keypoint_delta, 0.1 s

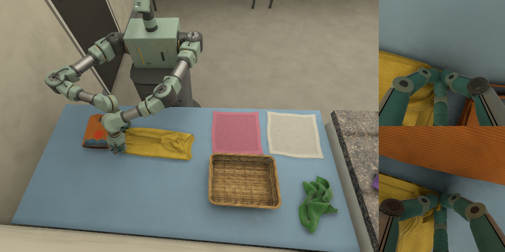R -450 1013 583, 0 100 0, 33 0 94, 3, tips 0 -14 145, 6 0 147, -8 2 146. L -460 1011 443, -19 97 -15, -74 -24 -63, 0, tips 0 6 148, 8 -6 148, -2 -3 144. Base. Camera 1835, -6 87 49, 100 7 0

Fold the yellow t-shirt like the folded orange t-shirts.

R507469499488499466513499537t500528481i461481459m538481463 L508468497463489472533512533t500467473i462524460m531520468 B500500500
